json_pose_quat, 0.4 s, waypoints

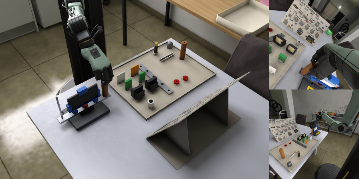R 534 163 917, 1 1 -100, 80 60 2, 21, tips 19 37 148, 30 78 150, 8 76 149, -14 52 67. Base. Camera 1455 265 1778, -70 3 -71, 4 100 1
{"arm": {"position": [0.534, 0.163, 0.917], "rotation": [0.002, 0.448, 0.894, 0.008], "gripper": 0.021, "thumb": [0.019, 0.037, 0.148], "index": [0.030, 0.078, 0.150], "middle": [0.008, 0.076, 0.149], "ring": [-0.014, 0.052, 0.067]}, "base": [0.000, 0.000, 0.000]}

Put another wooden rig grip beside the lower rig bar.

{"arm": {"position": [0.534, 0.163, 0.918], "gripper": 0.024, "thumb": [0.020, 0.035, 0.148], "index": [0.030, 0.079, 0.150], "middle": [0.008, 0.077, 0.149]}}
